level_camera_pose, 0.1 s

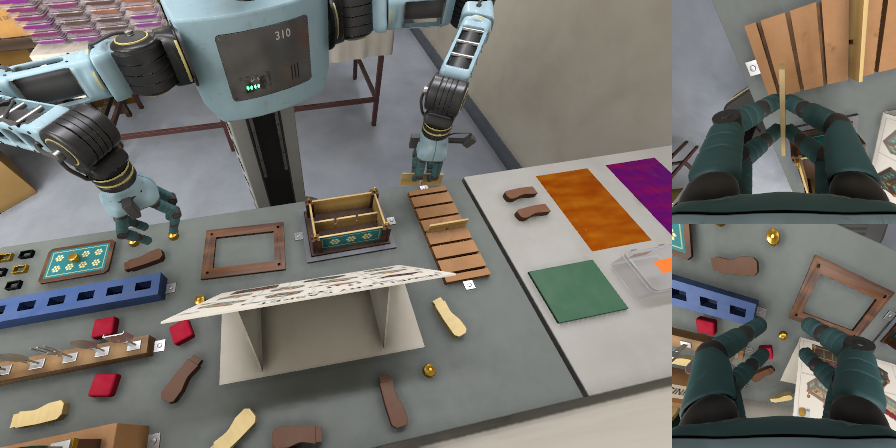R -352 509 347, 0 100 0, 88 0 48, 33, tips 19 -25 131, 19 25 131, -19 25 131, -19 -25 131. L 213 581 550, 1 100 0, -7 0 -100, 0, tips 18 6 130, 19 -8 130, -19 -8 131, -19 7 130. Base. Camera 691, 0 82 57, 100 1 0
R412627337500600500588500548033t500500500i500500500m500500500r500500500 L553645387501600500493500400000t500500500i500500500m500500500r500500500 B500500500

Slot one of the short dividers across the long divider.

Ri500501500m500499499 L538637381501600501457501410000t500473481i500539469m500539468r500463470
